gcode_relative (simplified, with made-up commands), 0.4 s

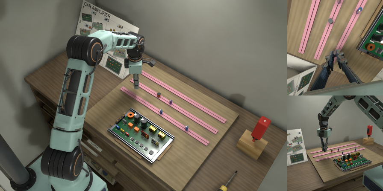R 587 171 106, 1 0 -100, -77 -64 -1, 11. Base. Camera -132 -469 1170, 49 41 -77, 63 -77 0

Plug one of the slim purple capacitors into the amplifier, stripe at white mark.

G91 G1 X-59.7 Y-50.4 Z11.3 A0.1 B0.3 C37.0 S0.0
